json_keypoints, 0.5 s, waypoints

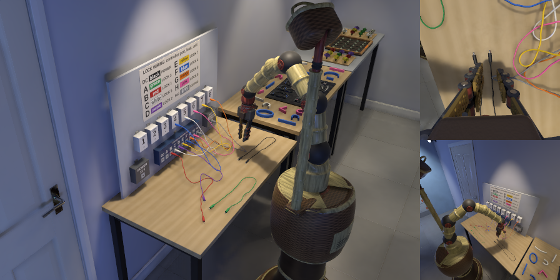R 578 -100 153, -2 11 -99, 99 12 0, 26. Base. Camera -832 1452 1453, 62 -57 -54, -67 -74 1
{"arm": {"points": [579.8, -113.3, 271.8, 555.2, -103.1, 152.6, 600.4, -97.4, 152.5]}, "base": [0.0, 0.0, 0.000]}

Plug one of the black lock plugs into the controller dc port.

{"arm": {"points": [581.0, -111.7, 139.3, 556.9, -102.7, 19.9, 602.1, -96.7, 19.9]}}
